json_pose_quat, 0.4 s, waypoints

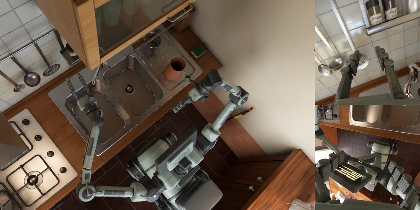R 324 -145 413, 1 48 -88, -6 -87 -48, 116. L 770 171 341, 99 -17 1, -17 -98 -10, 44. Camera 310 290 1548, 8 -29 -95, -64 -75 18
{"right": {"position": [0.324, -0.145, 0.413], "rotation": [0.249, -0.968, 0.032, 0.003], "gripper": 0.116}, "left": {"position": [0.770, 0.171, 0.341], "rotation": [0.025, 0.699, -0.095, 0.709], "gripper": 0.044}}

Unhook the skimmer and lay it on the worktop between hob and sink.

{"right": {"position": [0.324, -0.146, 0.413]}, "left": {"position": [0.827, 0.229, 0.362], "rotation": [-0.003, 0.670, 0.001, 0.742]}}
